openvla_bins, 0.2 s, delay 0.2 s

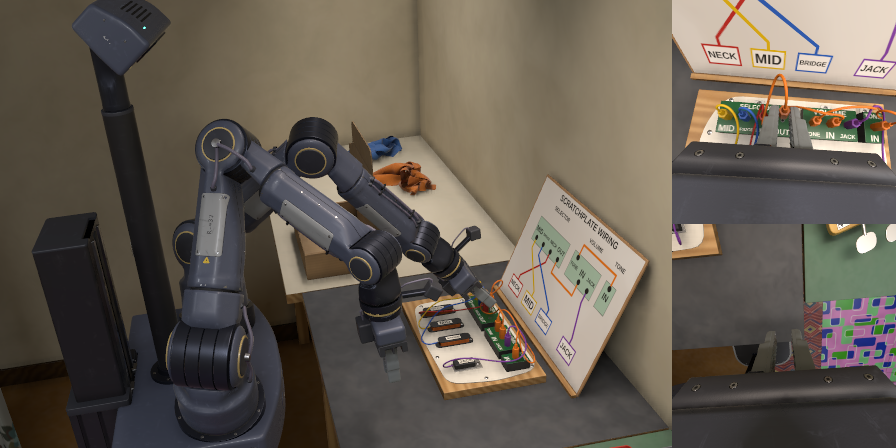R 95 248 1238, 16 88 45, 17 43 -89, 18. L 333 164 1599, 71 57 41, 17 43 -89, 12. Base. Camera 975, -8 -89 -44

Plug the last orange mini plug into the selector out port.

128 128 128 128 128 128 43 129 132 130 128 129 126 0 128 128 128
